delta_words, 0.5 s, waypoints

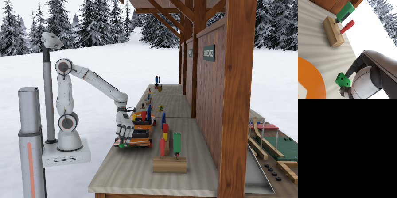R -158 558 1617, -22 97 -12, 49 1 -87, 15, tips 20 41 177, 21 94 178, 9 62 90, -14 58 80, -31 59 73. Base. Camera 677, 0 17 99, 100 0 0

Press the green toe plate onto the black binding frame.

R left 6 up 39 away 118 tipaway 1 ccw 17 close 15t507549478i509452478m500502499r499503499l500501499 B500500500
